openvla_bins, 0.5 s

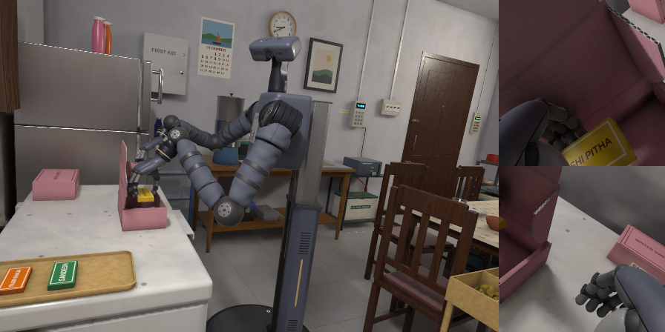R -410 7 1335, 5 100 -1, -81 3 -58, 49, tips 15 15 124, 21 79 126, 3 79 126, -13 79 122, -27 81 109. L -361 90 1085, -11 98 19, 90 1 44, 47, tips 15 -15 124, 21 -77 125, 4 -77 125, -13 -78 122, -27 -73 109. Base. Camera 1281, 10 -98 -19

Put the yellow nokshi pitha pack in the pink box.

128 128 128 128 128 128 130 128 128 128 128 128 128 128 128 128 128 128 128 128 128 128 118 177 147 128 128 128 85 128 128 128 128 128 128 128 128 128 128 128 128 128 128 128 128 128 128
